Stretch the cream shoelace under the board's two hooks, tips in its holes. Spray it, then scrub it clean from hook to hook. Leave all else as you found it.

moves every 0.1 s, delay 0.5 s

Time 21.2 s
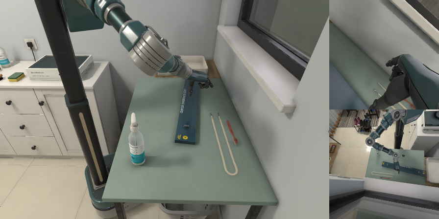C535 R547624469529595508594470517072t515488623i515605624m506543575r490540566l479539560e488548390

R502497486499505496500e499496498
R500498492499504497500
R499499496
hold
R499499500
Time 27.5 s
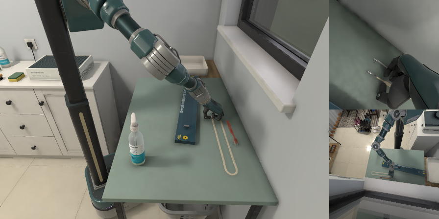C535 R562659454500600500600500496004t518533606i518560608m506544574r490540566l478539560e495559404

Rt500504500i500497500
Ri500498500
Rt500504500i500498500
R499500500t500504500i501496499
Rt500504500
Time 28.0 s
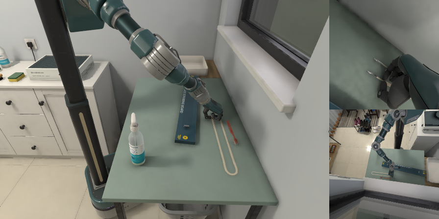C535 R562659454500600500600500496000t518536606i519553608m506543574r490540566l478539560e495559404

Rt500502500
Rt500503498i500498498m500500499r500500499
Rt500505497i500496497m500500497r500500497l501501497
hold
R499497500m500500497r500500497
R498491500m500500497r500500497l500500498
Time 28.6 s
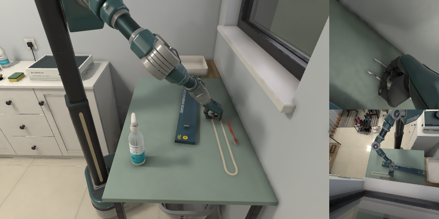C535 R562658454500600500600500496000t518540607i520551608m506544574r490540566l478539560e495559404

R499486500m500500497l500500498
R499483501500500499500m500500497r500500497l500500498
R498480502499500497500m500500497r500500497l500501498
R498475504499500494500m500500497l500501498
R498472505500500492500m500500497r499501498l500501498
R498472506500500491500m500501498
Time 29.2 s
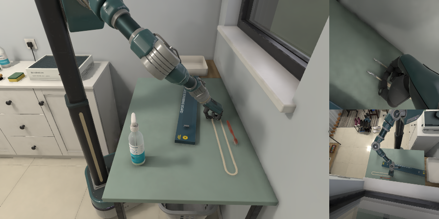C535 R561657454500600500600500496000t517540607i519551608m506544570r490540562l479540556e495557403

R498477505500500493500
R498487503500500496500r500501499
hold
Rr500501499
hold
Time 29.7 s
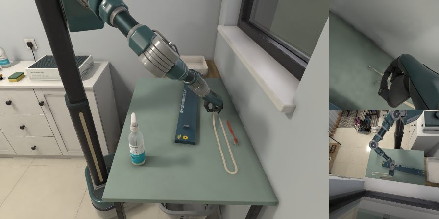C535 R562645456509600500600491496000t517540607i519551608m507544565r490541558l478541553e493553398

hold
R498499501
hold
R496499508500500498500
R493499520500499496500
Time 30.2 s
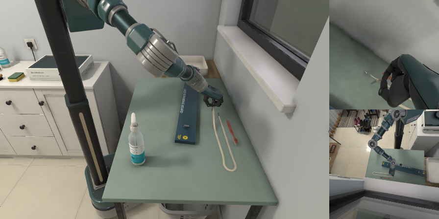C535 R562640457514599500599486496000t517540607i519551608m507545565r490542557l478541552e493552397

R488498535500498493500e503515515
R485498545499498491500e504520522
R484498550500499490500e503525526
R483498552500499490500e500528529
R483498552500498490500e499528532
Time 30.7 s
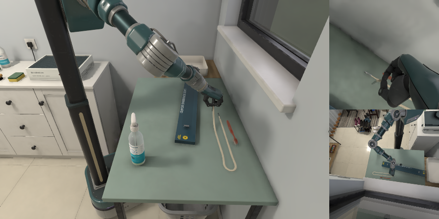C535 R561640459515599500599485496000t517540607i519551608m507545565r490542557l478541552e493554398

R483498552500498490500e498526535
R483498551500498489500e498525537
R483498551500498489500e497524539
R483498552500498489500e495522541
R483498552500498490500e494520544
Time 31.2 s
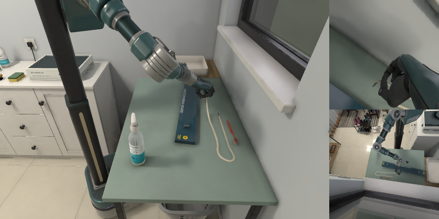C535 R555639482531595500595469499000t517540607i519551608m507545565r490542557l478541552e494567412

R482499551500498490500e493517543
R480500549500497491500e491515542
R475502546501494494500e490512535
R468505541501491497500e490510527
R463508537500489499500e490508522
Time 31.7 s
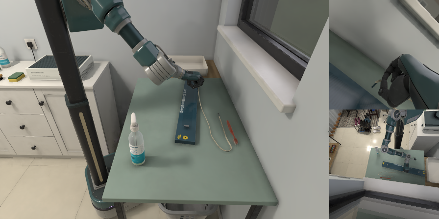C535 R548638509548588501588452502000t517540607i519551608m507545565r490542557l478541552e492579433

R462509537500488500500e489507521
R470509540500489502500e492505525
R482510545499490504500e495502531
R496509550498491507500e499497536
R505507551497492509500e500492540
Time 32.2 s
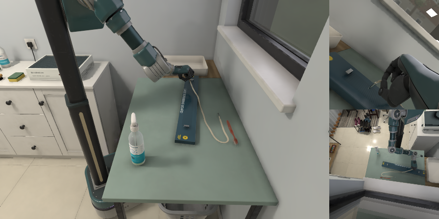C535 R536639533557582507581443510000t517540607i519551608m507545565r490542557l478541552e487585449

R515503548496494510500e503487543
R525497543493497511500e505481546
R529492531492500514500e509479538
R527488517494500517500e513480523
R523487505496500518500e516482509
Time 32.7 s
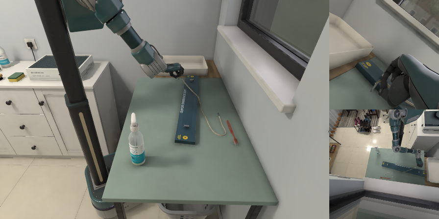C535 R526644556549586515582449526000t518540607i519551608m507545565r490542557l478541552e485585466

R521487498496499517500
R519490492497499514500
R519494486499499509500
R516497482500500505500
R513500481
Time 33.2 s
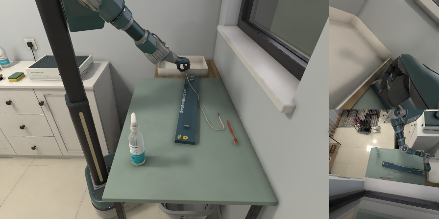C535 R538642572526596506590473533000t518540607i519551608m507545565r490542557l478541552e490575482

R508500487
hold
hold
hold
hold
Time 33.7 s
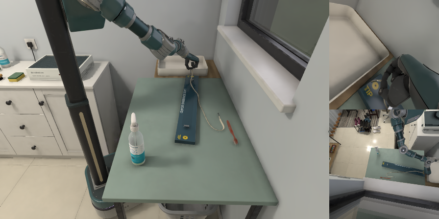C535 R548639566508600504593491535000t518540607i519551608m507545565r490542557l478541552e496572477

hold
hold
hold
hold
hold
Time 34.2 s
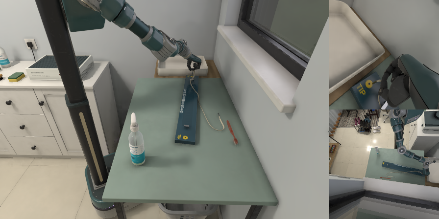C535 R549639564508600503593491535000t518540607i519551608m507545565r490542557l478541552e496572476

hold
R498501501
R497503502
R497504503
R497504502
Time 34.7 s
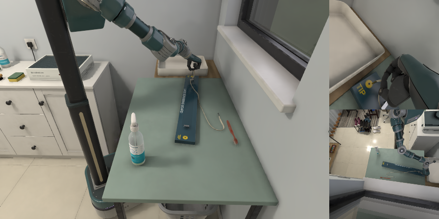C535 R549639563508600503593491535000t518540607i519551608m507545565r490542557l478541552e496572475

hold
hold
R499500500
R500502500
R500503500
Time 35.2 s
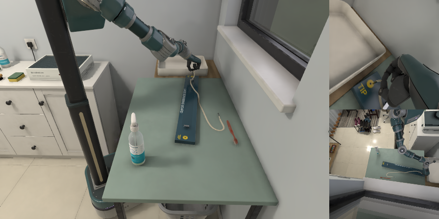C535 R549641564508600503593491535000t518540607i519551608m507545565r490542557l478541552e496572477

R500503500
R500502500
R500502500
R500502500
R500502500
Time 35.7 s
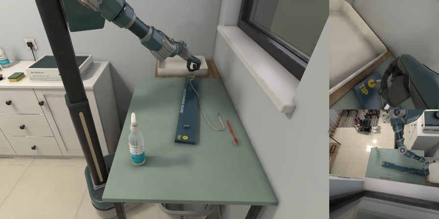C535 R549642564508600503593491535000t518540607i519551608m507545565r490542557l478541552e495573477

R499501500
hold
hold
hold
R498501500
